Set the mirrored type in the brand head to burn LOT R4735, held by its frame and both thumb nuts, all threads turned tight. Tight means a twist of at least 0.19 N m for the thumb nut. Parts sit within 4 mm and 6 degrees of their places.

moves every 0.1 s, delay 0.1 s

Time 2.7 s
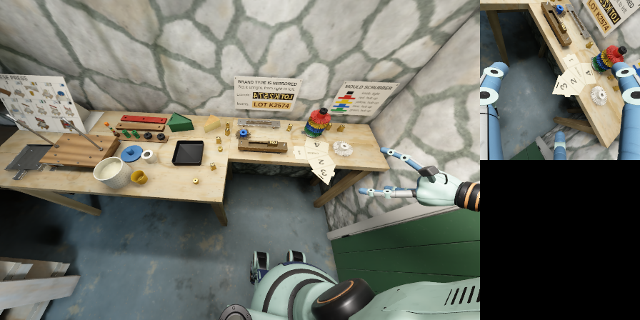C557 R611609306458568561582500557142t500418647i571541647m429541647e578506247

hold
B504499503
B513498512
B527496523
B540494534
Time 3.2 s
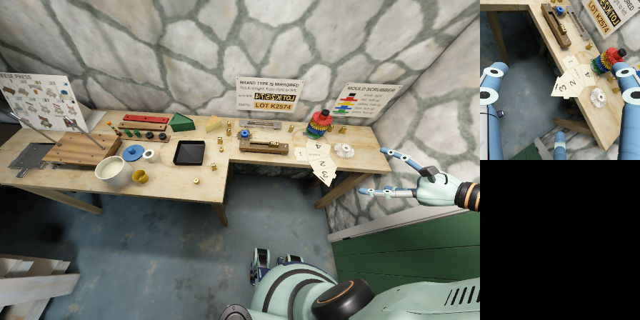C557 R611608307458568561582499557142t500418647i571541647m429541647e579506249

B550493543
B557492550
B561492553
B563492554
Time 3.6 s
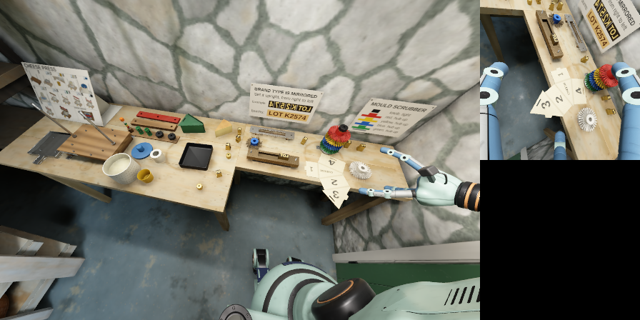C557 R611609307458568561582499557142t500418647i571541647m429541647e578506248

B559492551
B553493546
B544494539
B535495531
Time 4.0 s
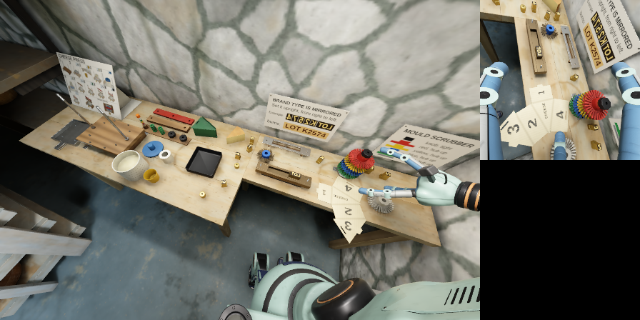C557 R611609306458568560582500557142t500418647i571541647m429541647e578506247

B522497520
B509499508
hold
hold
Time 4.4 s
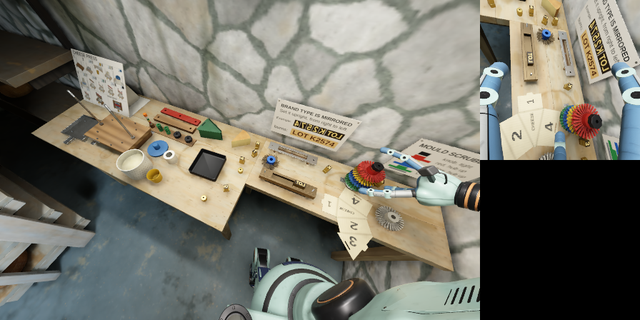C557 R611609306458568560582500557142t500418647i571541647m429541647e578506247

hold
hold
hold
hold
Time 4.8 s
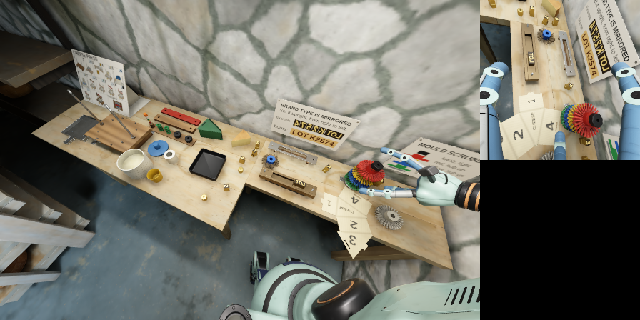C557 R611609306458568560582500557142t500418647i571541647m429541647e578506247

hold
R494495506t500512500i490494500m510494500
R486492514500499499500
R475500525499497496500t500510499i491495499m509495499
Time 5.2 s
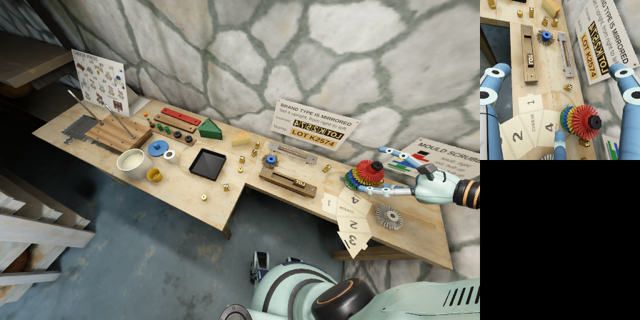C557 R608607309458568560582499558129t500428647i563536647m437536647e575505247

R466512533499494493500t500507499i491495499m509495499
R462520539499491491500t500506500i490495500m510495500
R460525541499489489500t500505500i490494500m510494500
R459527541498487488500t500506500i489494500m511494500
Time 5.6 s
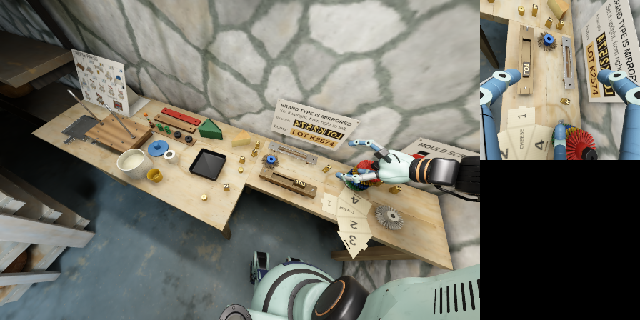C557 R592615325461575554573490568107t500436647i552530647m448530647e572506251

R458527541497486487500t500507500i490494500m510494500
R459527541497485486500t500508500i490494500m510494500
R458527542497483486500t500508500i490494500m510494500
R458527542497482487500t500509500i490494500m510494500
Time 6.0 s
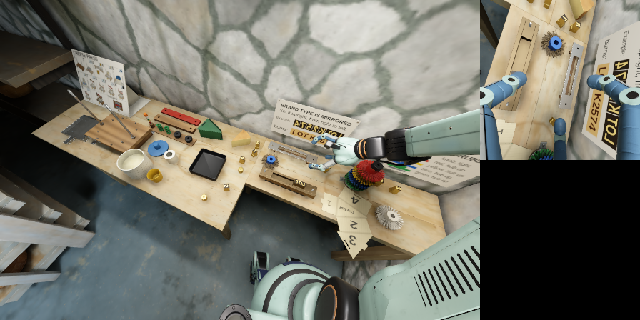C557 R574627342466585541552481583082t500445647i539523647m460523647e570510264

R459527541496481488500t500509500i490494500m510494500
R459527541496481488500t500511500i490494500m510494500
R459527541496481489500t500512500i489494500m511494500
R459527541496481490500t500512500i495497500m506497500
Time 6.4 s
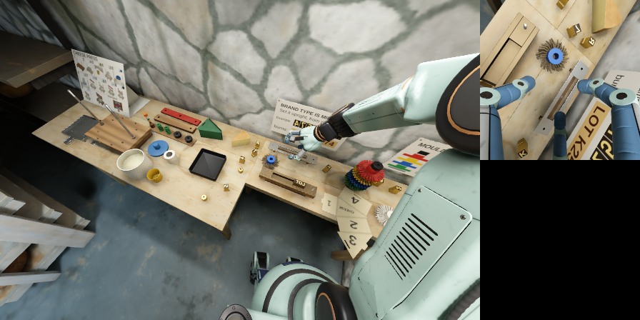C557 R556639359472592526523480595054t500458647i527516647m473516647e565520282

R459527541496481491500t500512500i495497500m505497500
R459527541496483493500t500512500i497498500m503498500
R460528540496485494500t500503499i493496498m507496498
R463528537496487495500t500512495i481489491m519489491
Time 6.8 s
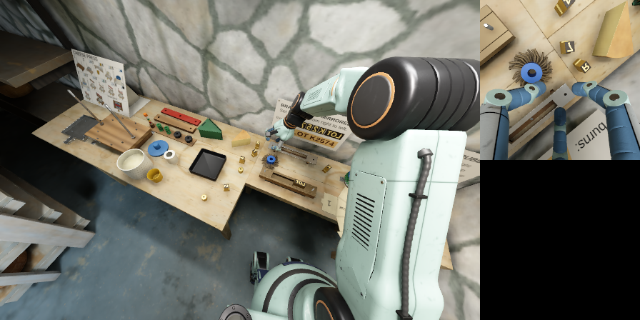C557 R538651376478597513495486599037t500472646i522513646m478513646e556537300

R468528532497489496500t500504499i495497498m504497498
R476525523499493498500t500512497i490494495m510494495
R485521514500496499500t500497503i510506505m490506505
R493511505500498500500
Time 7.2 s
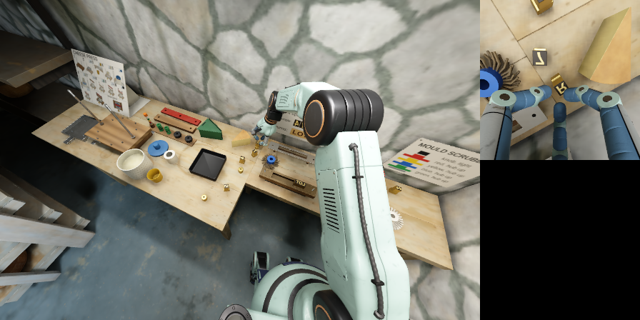C557 R528662386481598507482490598016t500480644i512507642m488507642e549553310

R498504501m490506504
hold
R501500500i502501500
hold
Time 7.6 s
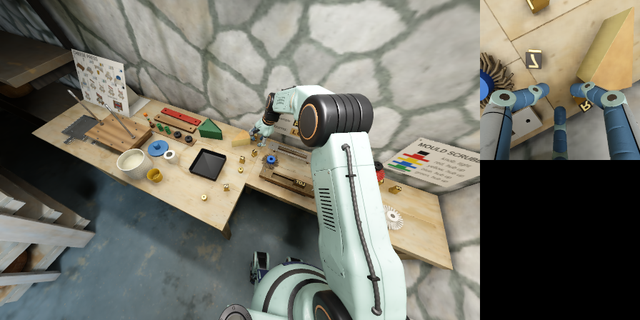C557 R527663387480598506482490598034t500475647i521512647m478513646e549554310

hold
R499495506502500499500t500501500i499500500m501500500
R498491513505499497500
R496493518509499494500
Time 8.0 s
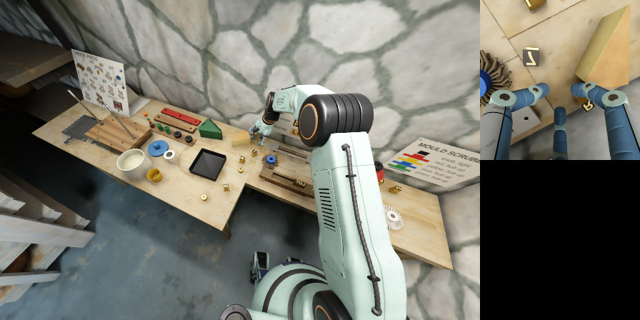C557 R527661390482598510481487597034t500475647i521513646m479513646e548554310

R494498520512499492500
R494501518511498492500
R495503515508499494500
R497503509504500497500
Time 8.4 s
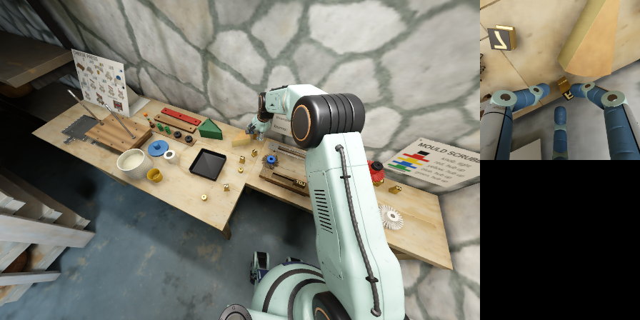C557 R525661398492597524477475594033t500475647i521513646m479513646e544555310

hold
hold
hold
hold
R500503506500498500500
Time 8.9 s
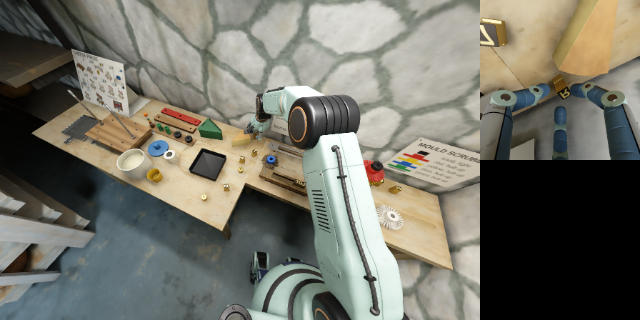C557 R524661399493596525477474594033t500475647i521513646m479513646e544555310

R499506511500496500500
R499508510
R500508506
R500512506m498504501
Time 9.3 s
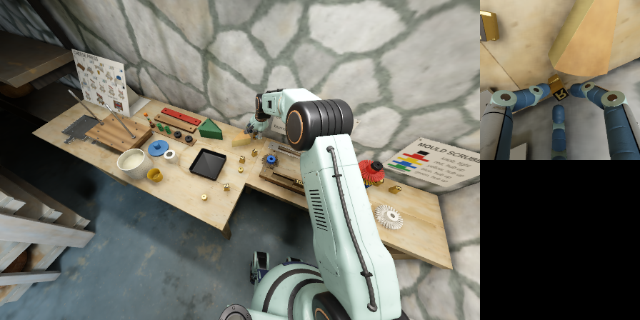C557 R524664402493596526474473593031t500476647i521513646m481509646e543559313

R500514506t500505500i496497500m503501501
R501512506m503501501
R500513505t500505500i496497500m503501501
Rt500505500i496497500m503501502
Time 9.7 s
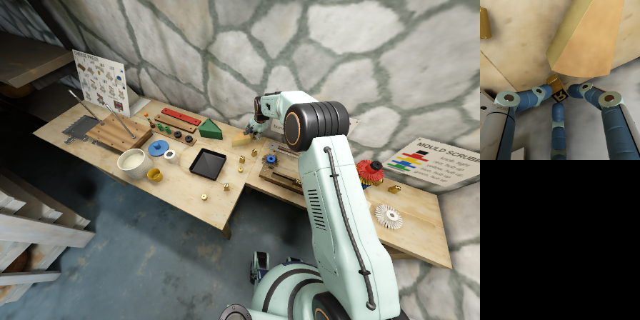C557 R523665404494596529475471592022t500480647i517510647m484505645e543560314

R500514504t500505500i496498500m503502502
Rt500501500i496498500m504502502
R499514503t500500499i496498500m504502501
Ri496497500m504501501
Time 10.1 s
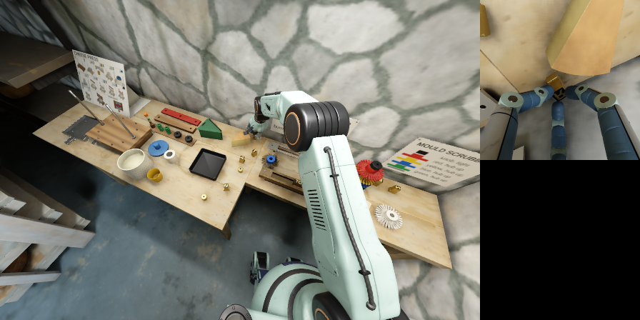C557 R524665404494596529475471592017t500481647i513508647m486504645e543560314

Ri496497500m504501501
Ri495497500m504501501
Ri495498500m504501501
R498513502496498501500i499500499m505501501
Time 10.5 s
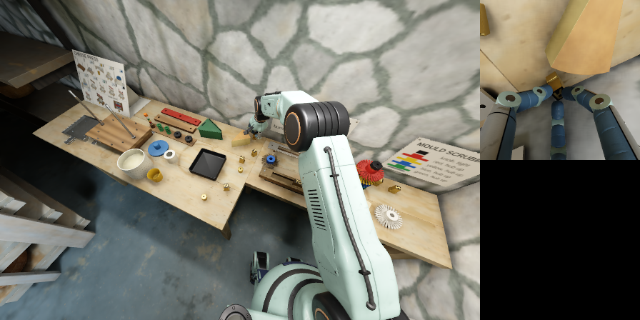C557 R524664404493596528475471592015t500480647i510505648m486503646e543560314

R499505500498499500500t500505498i494497497m505502499
R500496499500501500500t500511495i487493492m512497494
R500492498499508502500t500516492i479488486m519493488
R500490497496515504500t500510495i486492490m512494492
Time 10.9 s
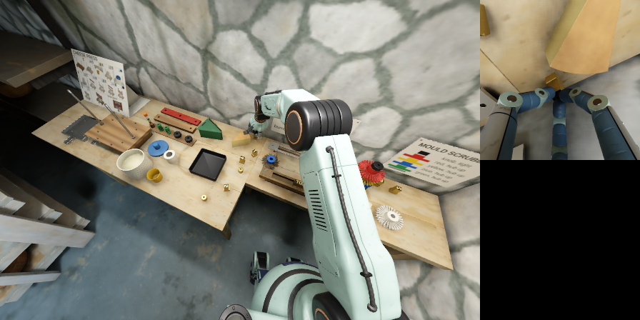C557 R524663402494596529480471593000t500489643i504501644m493502643e543558311

R500494497495517505500t500497502i504504501m499502501
R500498498495517505500t500486504i515510503m489508504
R500501500495516504500t500480503i520513503m482513504
R500501501496516504500t500486502
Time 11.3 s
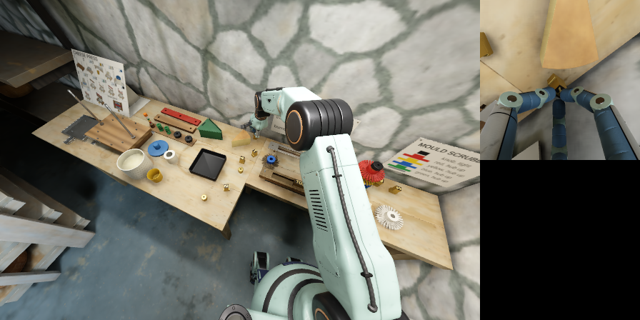C557 R524661401494597523506477597023t500477646i515509646m484508646e543559312

R500501501496515504500
R500501500496513503500
R500500500498508501500
hold
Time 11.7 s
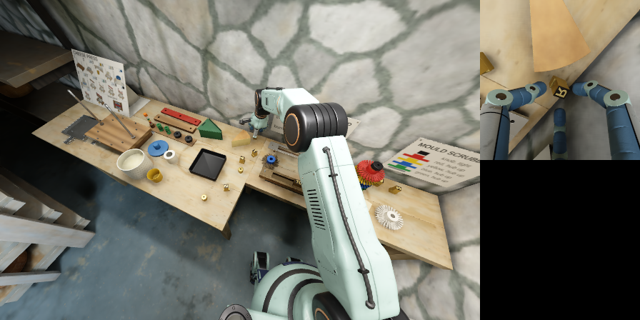C557 R524661402494598519524483595042t500471647i525514647m475514647e543562313

hold
hold
R501507502500498501500
R502513503500496501500t500506500i495497500m505497500
R501516503500497500500
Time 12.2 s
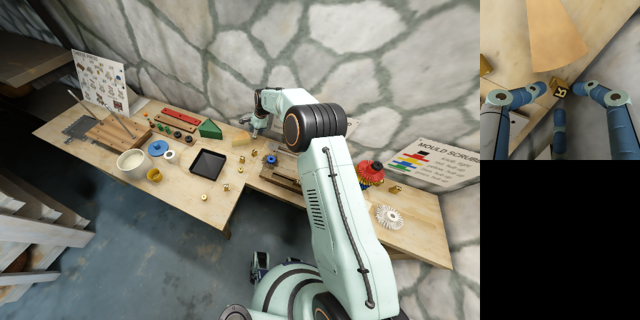C557 R524663402493598519523483596042t500471647i525514647m475514647e543564314

R500513503t500506500i495497500m505497500
R499509502t500506500i495497500m505497500
R499505501t500506500i495497500m505497500
Rt500506500i495497500m505497500
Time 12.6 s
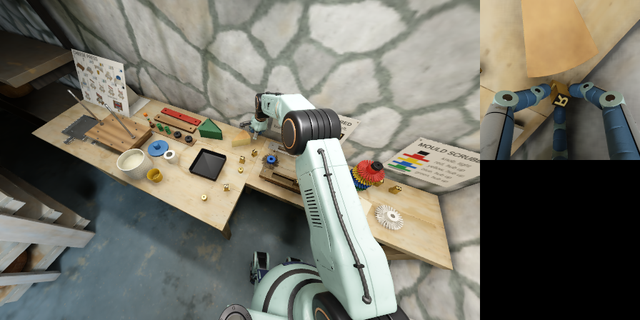C557 R524668403493598519521483596027t500479647i518510647m481511647e543567315

R500501500t500506500i495497500m501500500
Rt500506499i499500499
Rt500504498i493497497m507496497
Rt500508495i486493492m516491492
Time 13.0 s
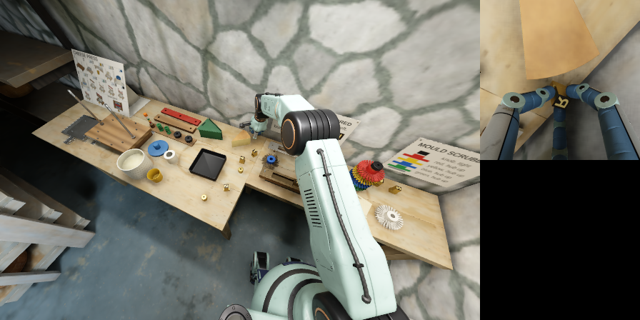C557 R524668403493598519521483596020t500485647i516509647m482510648e543568315

Rt500513492i479489487m523487486
Ri479489487m523489486
Ri479491488
R500498500m522491488
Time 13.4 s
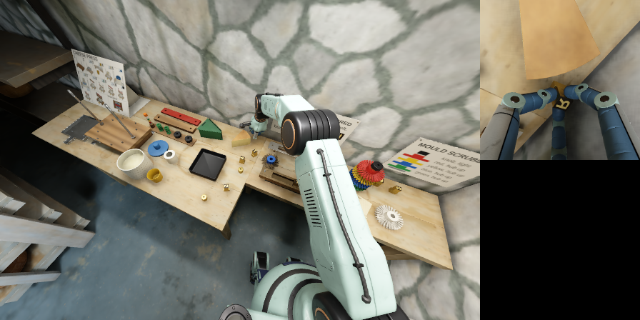C557 R524669403493598519521483596015t500487645i515506646m484507646e543568315

R501489496m522492488
R503478490i479492488
R507471477501502499500
R510472464501503499500
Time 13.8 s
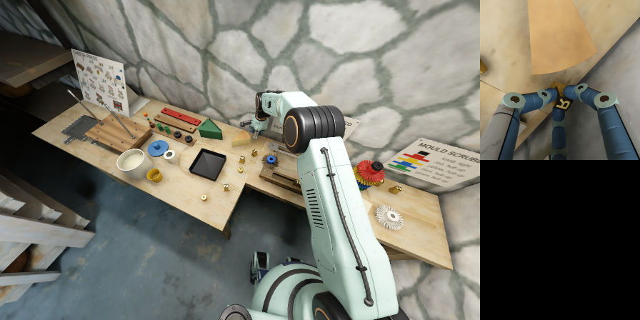C557 R525662400494598520522482596014t500488645i515506646m484507646e544557311

R513478452500504499500i478493488m523492487
R515486444500505499500
R516492442501506499500
R516494442501506498500
